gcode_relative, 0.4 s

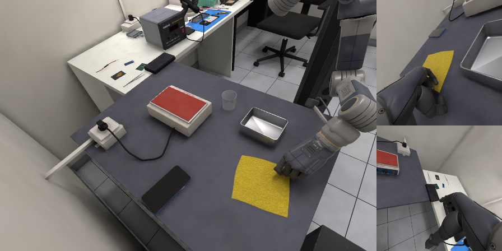R 469 -132 259, 0 0 -100, 100 0 0, 96, tips 15 -12 123, 21 106 124, 4 106 125, -13 107 122, -28 104 102. L 354 570 -4, 5 2 -100, -96 -27 -5, 17, tips 17 -25 105, 17 -70 107, 6 -44 74, -10 -40 66, -22 -39 60. Camera 616 821 570, 3 -65 -76, -99 10 -13

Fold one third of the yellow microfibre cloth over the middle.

T1 G91 G1 X0.0 Y0.1 Z0.0
T2 G91 G1 X3.6 Y1.7 Z-0.4 A0.0 B0.0 C0.0 S8.6
T2 M100 (thumb) 0.5 -5.1 -2.0
T2 M100 (index) 0.5 4.3 -1.8
T2 M100 (middle) 0.0 0.1 -3.4
T2 M100 (ring) 0.3 0.1 -3.1
T2 M100 (little) 0.6 0.0 -2.4
